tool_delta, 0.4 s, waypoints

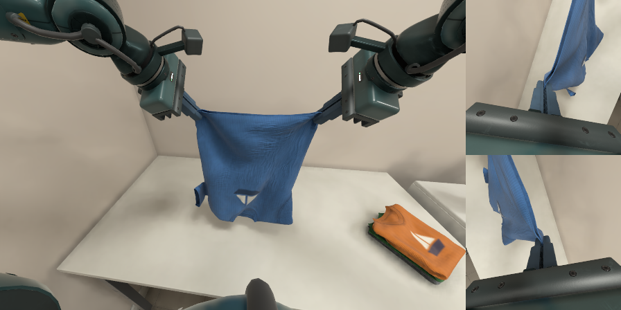R 190 124 321, -20 75 63, 19 -60 78, 3. L -86 128 352, 36 75 56, 0 60 -80, 3. Base. Head 8 35. Camera 1440, 0 57 82, 100 0 0

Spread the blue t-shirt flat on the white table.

R500500500500500500499 L500500500500500500501 B500500500
